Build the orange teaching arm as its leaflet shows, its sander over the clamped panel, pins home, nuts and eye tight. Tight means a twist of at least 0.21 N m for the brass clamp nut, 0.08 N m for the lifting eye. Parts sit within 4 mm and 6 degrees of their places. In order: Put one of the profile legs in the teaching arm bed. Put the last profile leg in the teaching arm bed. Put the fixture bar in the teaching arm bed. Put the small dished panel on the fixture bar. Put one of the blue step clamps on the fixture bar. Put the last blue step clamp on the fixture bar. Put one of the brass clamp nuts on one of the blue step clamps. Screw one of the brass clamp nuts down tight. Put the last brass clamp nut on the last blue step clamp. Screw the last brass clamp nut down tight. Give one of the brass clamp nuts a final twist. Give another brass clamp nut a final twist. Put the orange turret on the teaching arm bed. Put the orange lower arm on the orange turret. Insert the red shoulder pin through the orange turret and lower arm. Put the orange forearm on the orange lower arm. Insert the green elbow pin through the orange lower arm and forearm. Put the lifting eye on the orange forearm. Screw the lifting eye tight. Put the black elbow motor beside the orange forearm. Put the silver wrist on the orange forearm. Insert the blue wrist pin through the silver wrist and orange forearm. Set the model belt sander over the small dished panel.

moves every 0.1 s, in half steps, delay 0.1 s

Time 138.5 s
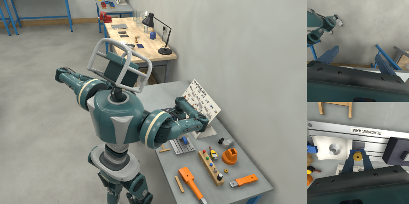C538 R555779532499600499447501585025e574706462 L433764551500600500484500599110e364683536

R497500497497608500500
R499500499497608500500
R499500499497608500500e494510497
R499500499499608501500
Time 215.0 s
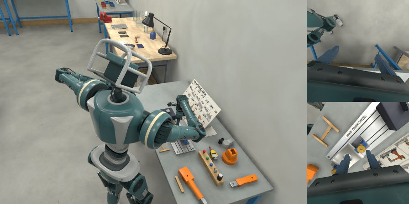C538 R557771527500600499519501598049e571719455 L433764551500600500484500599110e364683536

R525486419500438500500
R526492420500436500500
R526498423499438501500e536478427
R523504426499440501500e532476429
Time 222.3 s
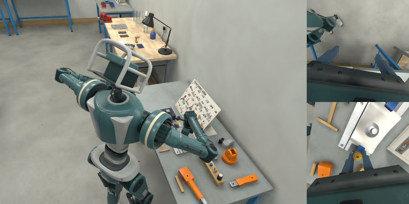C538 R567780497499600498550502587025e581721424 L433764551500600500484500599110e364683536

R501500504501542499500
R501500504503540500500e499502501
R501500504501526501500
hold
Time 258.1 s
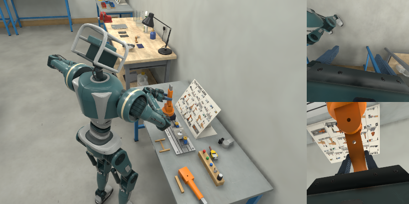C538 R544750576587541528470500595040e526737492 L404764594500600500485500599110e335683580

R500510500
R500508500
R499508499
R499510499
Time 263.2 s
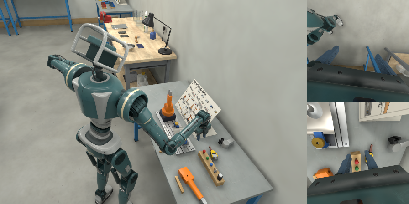C538 R595775492509600503589490544041e532739446 L404764594500600500485500599110e335683580

R522534441495514510500
R512530469
R506520489
hold
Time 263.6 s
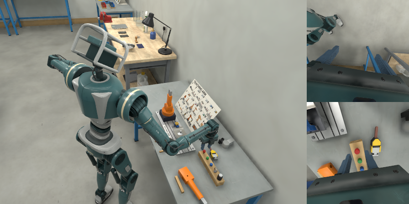C538 R600782479499600500595501532041e535736444 L404764594500600500485500599110e335683580

hold
hold
hold
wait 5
R496516501
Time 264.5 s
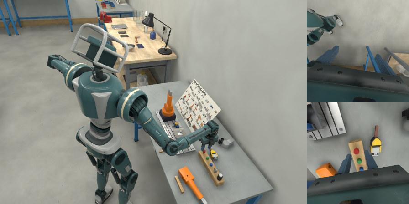C538 R600783479500600500595500533041e535736444 L404764594500600500485500599110e335683580

R493530501
R493534498500500503500
R497526497
R500514500
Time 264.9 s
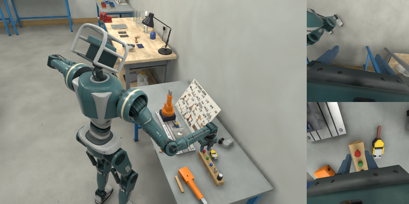C538 R599788479499600500595501533041e533737444 L404764594500600500485500599110e335683580

hold
hold
R500500500500500500460
hold
hold
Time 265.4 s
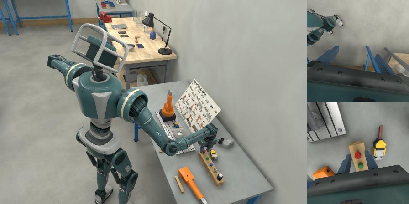C538 R599789479499600500595501533039e533737445 L404764594500600500485500599110e335683580

hold
hold
hold
hold
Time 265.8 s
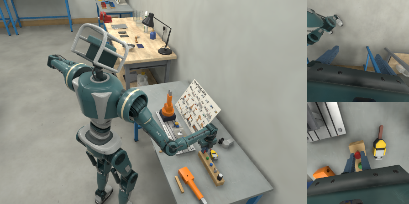C538 R599789479499600500595501533017e533737445 L404764594500600500485500599110e335683580

hold
R500486500
R500472500
R500462500
R499462501
R499456501
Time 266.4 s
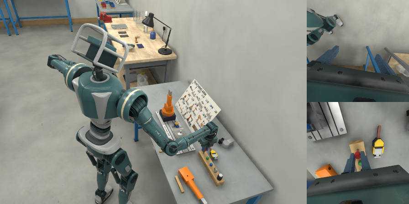C538 R599784479499600500595501533017e534736444 L404764594500600500485500599110e335683580

R493452507501500499500
R472448523503494494500
R451446541502486487500
R433452560504474475500e462524478
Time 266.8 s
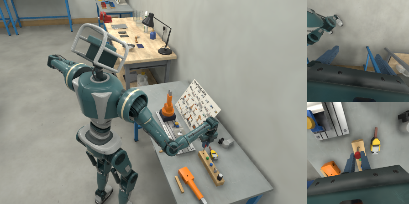C538 R597775481501600501594499534017e534736443 L404764594500600500485500599110e335683580

R423462573507464463500e450526470
R416470580507456458500e447526470
R413474582503456453500e453520473
R413478582499456452500e465514478
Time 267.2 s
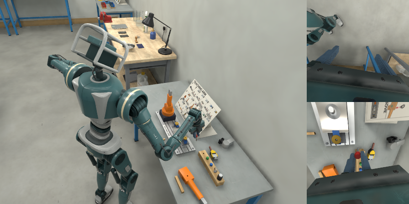C538 R582766495524597507580476555017e524742438 L404764594500600500485500599110e335683580

R413480582496458452500e475508485
R413486582493460452500e483508500
R414490581492462450500e488510514
R416494580487466449500e489516529
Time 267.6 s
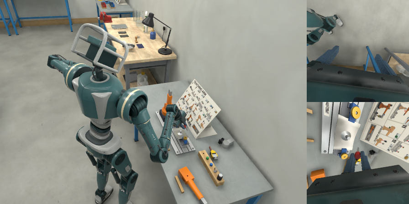C538 R563762512553583516548455576017e519744435 L404764594500600500485500599110e335683580

R414498578485468449500e487520545
R416504577482470449500e481524556
R413510577480472447500e477526563
R413514577479476446500e470526573
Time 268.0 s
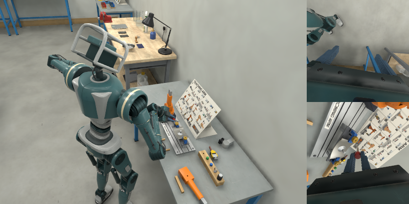C538 R546761528575561524510453588017e516748444 L404764594500600500485500599110e335683580

R413518577478480444500e462524580
R410520577473482443500e456520585
R411522578473486443500e438518583
R420524581473490445500e424512586
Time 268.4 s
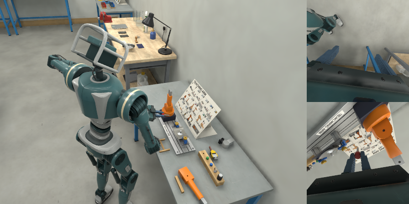C538 R527765544591531528480472594017e508753460 L404764594500600500485500599110e335683580

R432526586476492451500
R471522583481496465500
R511520572488498478500
R533512549
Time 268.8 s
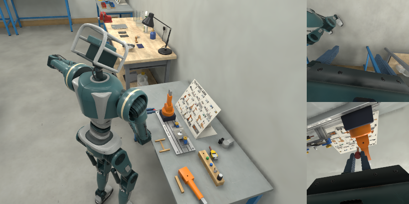C538 R514770564595502530470498595017e494753483 L404764594500600500485500599110e335683580

R533506524
R521502508
R510502502
hold
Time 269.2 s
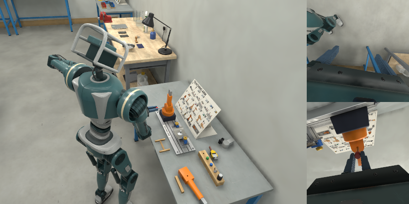C538 R519771569595500531469500595017e496752485 L404764594500600500485500599110e335683580

hold
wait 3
R501498499
R503496500
R504496499
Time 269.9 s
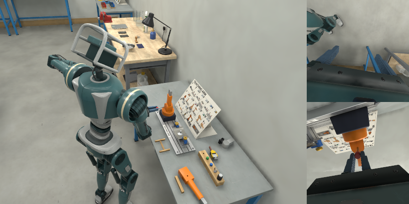C538 R520771569595501531469500595017e496752485 L404764594500600500485500599110e335683580

R506494500499502499500
R506496500
R508498503500500500500
R511500503
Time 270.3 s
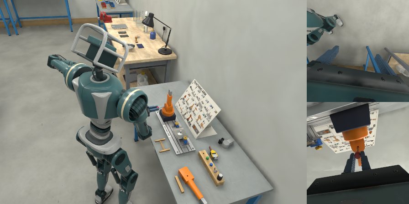C538 R521770569595500530470501595017e496752485 L404764594500600500485500599110e335683580

R511498503
R511500503
R511500503
R511500503
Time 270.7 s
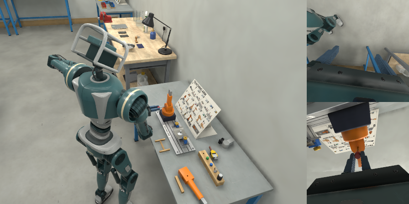C538 R523770569595501531469500595017e498752485 L404764594500600500485500599110e335683580

R511500503
R511500503
R511500503
R510500505
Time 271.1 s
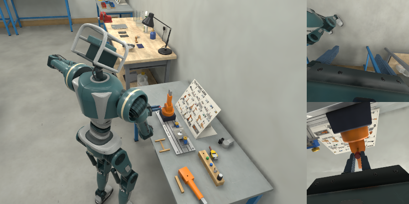C538 R525770570595501531469500595017e499751485 L404764594500600500485500599110e335683580

R508500503
R508500503
R511500503
R511500503
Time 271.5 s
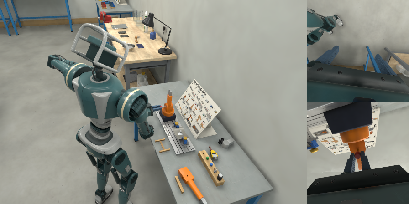C538 R527770571595500530470500595017e500751486 L404764594500600500485500599110e335683580

R511500503
R511500503
R511498503
R511498503
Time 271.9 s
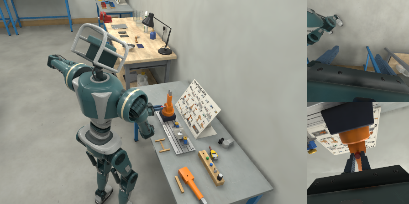C538 R530770571595500531469500595017e501751486 L404764594500600500485500599110e335683580

R511500503
R511500503
R508500503
R508500503
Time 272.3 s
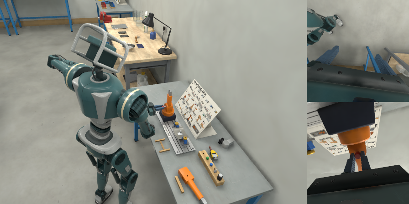C538 R532770572595501531469500595017e502750486 L404764594500600500485500599110e335683580

R511500503
R511500503
R511500503
R508500503
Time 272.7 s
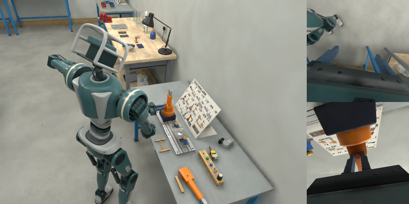C538 R534770573595501531469500595017e502750487 L404764594500600500485500599110e335683580

hold
hold
hold
R500500500
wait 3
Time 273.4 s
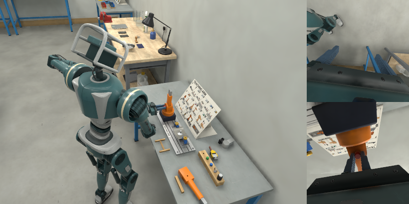C538 R535770573595501530470500595017e503750487 L404764594500600500485500599110e335683580

R501500501500500500517
R503500500
hold
hold
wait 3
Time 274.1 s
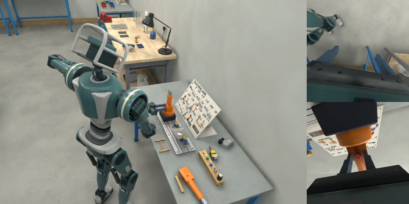C538 R535770573595501530470500595034e503750487 L404764594500600500485500599110e335683580

hold
R494500497
R479500492
R471502475503500506528
R478508441509502521500
